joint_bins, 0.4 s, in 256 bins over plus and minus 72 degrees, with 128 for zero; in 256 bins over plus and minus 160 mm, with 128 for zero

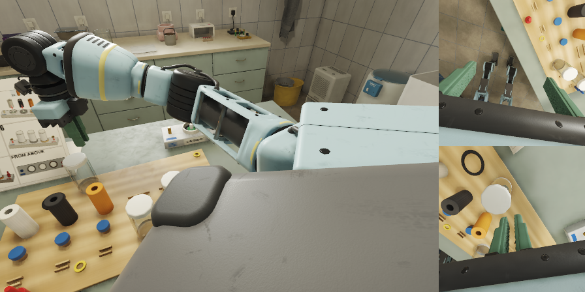R joints 106 41 -63 67 76 -108 3, 604 -364 164, -2 0 -100, 33 -94 -1, 10. L joints 126 3 -67 84 -80 114 -94, 431 -34 318, 0 0 -100, 0 -100 0, 110. Torso joints 431. Base. Head -70 40. Camera 130 -80 501, 26 -72 -64, -94 -34 0

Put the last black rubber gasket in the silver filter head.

131 101 125 99 120 135 131 24 128 128 128 128 128 128 128 255 128 128 128 128 128 128
